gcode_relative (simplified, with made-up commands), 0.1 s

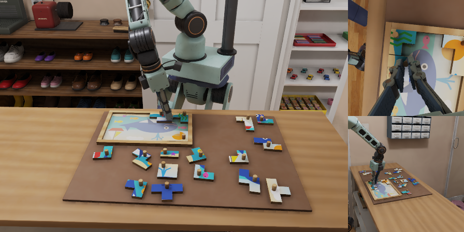R 406 80 50, -18 18 -97, 71 71 0, 10. Base. Camera 1217 507 618, -76 -37 -54, -44 90 0

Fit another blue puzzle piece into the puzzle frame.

G91 G1 X0.0 Y0.0 Z0.0 A0.1 B0.2 C0.0 S24.3
